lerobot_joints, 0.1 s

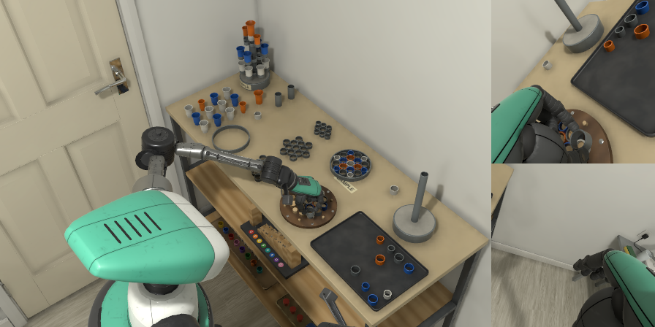R joints 77 68 -43 129 70 -95 52, 454 -229 262, 0 0 -100, 100 0 0, 96, tips 15 -12 123, 21 106 124, 4 106 125, -13 107 122, -28 104 102. L joints 34 86 -37 117 58 -48 39, 498 356 69, 4 -2 -100, -100 2 -4, 13, tips 15 -26 125, 15 -64 126, 7 -45 64, -10 -42 57, -22 -42 52. Torso joints 221. Base. Camera 154 -680 1395, 11 69 -71, 97 -23 -8
{"right_j1.pos": 76.6, "right_j2.pos": 68.0, "right_j3.pos": -42.5, "right_j4.pos": 129.3, "right_j5.pos": 69.5, "right_j6.pos": -94.6, "right_j7.pos": 51.8, "right_grip.pos": 100, "right_thumb_x.pos": 14.9, "right_thumb_y.pos": -12.0, "right_thumb_z.pos": 123.1, "right_index_x.pos": 21.1, "right_index_y.pos": 105.6, "right_index_z.pos": 124.2, "right_middle_x.pos": 3.9, "right_middle_y.pos": 106.3, "right_middle_z.pos": 125.3, "right_ring_x.pos": -12.5, "right_ring_y.pos": 106.7, "right_ring_z.pos": 121.6, "right_little_x.pos": -28.2, "right_little_y.pos": 104.3, "right_little_z.pos": 102.2, "left_j1.pos": 34.4, "left_j2.pos": 85.9, "left_j3.pos": -37.1, "left_j4.pos": 117.0, "left_j5.pos": 58.5, "left_j6.pos": -48.2, "left_j7.pos": 39.4, "left_grip.pos": 13, "left_thumb_x.pos": 15.0, "left_thumb_y.pos": -26.4, "left_thumb_z.pos": 124.7, "left_index_x.pos": 15.4, "left_index_y.pos": -63.6, "left_index_z.pos": 125.6, "left_middle_x.pos": 6.5, "left_middle_y.pos": -44.6, "left_middle_z.pos": 64.4, "left_ring_x.pos": -9.9, "left_ring_y.pos": -42.4, "left_ring_z.pos": 57.1, "left_little_x.pos": -21.7, "left_little_y.pos": -41.5, "left_little_z.pos": 51.7, "t1.pos": 220.9, "forward.pos": 0.0, "left.pos": 0.0, "turn_left.pos": 0.0}

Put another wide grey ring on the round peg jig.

{"right_j1.pos": 76.7, "right_j2.pos": 67.9, "right_j3.pos": -42.6, "right_j4.pos": 129.2, "right_j5.pos": 69.4, "right_j6.pos": -94.7, "right_j7.pos": 51.8, "right_grip.pos": 100, "right_thumb_x.pos": 14.9, "right_thumb_y.pos": -12.0, "right_thumb_z.pos": 123.1, "right_index_x.pos": 21.1, "right_index_y.pos": 105.6, "right_index_z.pos": 124.3, "right_middle_x.pos": 3.9, "right_middle_y.pos": 106.3, "right_middle_z.pos": 125.3, "right_ring_x.pos": -12.6, "right_ring_y.pos": 106.7, "right_ring_z.pos": 121.6, "right_little_x.pos": -28.2, "right_little_y.pos": 104.3, "right_little_z.pos": 102.2, "left_j1.pos": 32.0, "left_j2.pos": 91.5, "left_j3.pos": -38.1, "left_j4.pos": 117.9, "left_j5.pos": 57.0, "left_j6.pos": -45.6, "left_j7.pos": 46.4, "left_grip.pos": 0, "left_thumb_x.pos": 16.0, "left_thumb_y.pos": -35.6, "left_thumb_z.pos": 122.7, "left_index_x.pos": 16.8, "left_index_y.pos": -55.8, "left_index_z.pos": 123.4, "left_middle_x.pos": 6.5, "left_middle_y.pos": -44.8, "left_middle_z.pos": 64.5, "left_ring_x.pos": -10.0, "left_ring_y.pos": -42.6, "left_ring_z.pos": 57.1, "left_little_x.pos": -21.4, "left_little_y.pos": -41.6, "left_little_z.pos": 51.6, "t1.pos": 220.9, "forward.pos": 0.0, "left.pos": -0.1, "turn_left.pos": 0.0}
